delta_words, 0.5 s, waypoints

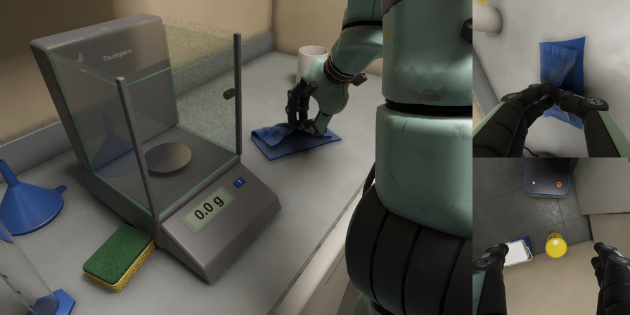R 675 267 278, 0 100 0, -51 0 86, 152, tips 0 -92 177, 15 90 178, -15 90 178. L 145 378 636, -21 84 49, 34 54 -77, 0, tips 0 12 176, 15 -5 178, -15 -6 178. Camera 444, -1 61 79, 100 2 0

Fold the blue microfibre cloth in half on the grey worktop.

R right 0 L right 13 down 27 near 15 tipnear 11 tipright 5t500475487i500520489m500520490
